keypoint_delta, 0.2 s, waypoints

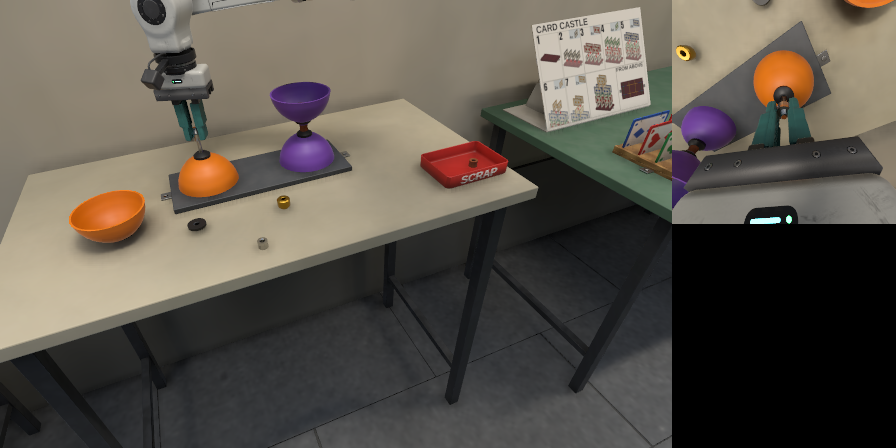R -291 335 747, 0 100 0, -100 0 -2, 17. Base. Camera 461, -3 61 79, 100 5 0

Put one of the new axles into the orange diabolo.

R500516500485500501518500501 B500499500
